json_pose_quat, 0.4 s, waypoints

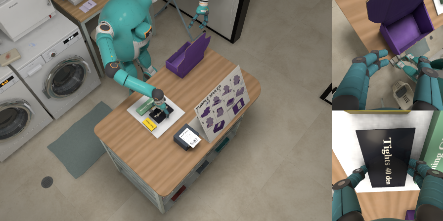R 569 -345 908, -1 9 -100, -99 11 2, 89, tips 0 -54 146, 12 52 147, -12 52 147. L 424 285 1073, 18 -43 -89, -61 -75 24, 68, tips 0 80 144, 12 -7 145, -12 -4 143. Base. Camera 1205 -1013 2575, -32 36 -87, 79 62 -4
{"right": {"position": [0.569, -0.345, 0.908], "rotation": [0.026, -0.668, 0.743, 0.035], "gripper": 0.089, "thumb": [0.000, -0.054, 0.146], "index": [0.012, 0.052, 0.147], "middle": [-0.012, 0.052, 0.147]}, "left": {"position": [0.424, 0.285, 1.073], "rotation": [0.180, 0.923, -0.301, 0.158], "gripper": 0.068, "thumb": [0.000, 0.080, 0.144], "index": [0.012, -0.007, 0.145], "middle": [-0.012, -0.004, 0.143]}, "base": [0.000, 0.000, 0.000]}

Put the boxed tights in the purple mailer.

{"right": {"position": [0.565, -0.340, 0.974], "gripper": 0.074, "thumb": [0.000, -0.036, 0.146], "index": [0.012, 0.038, 0.147], "middle": [-0.012, 0.039, 0.147]}, "left": {"middle": [-0.012, -0.004, 0.144]}}
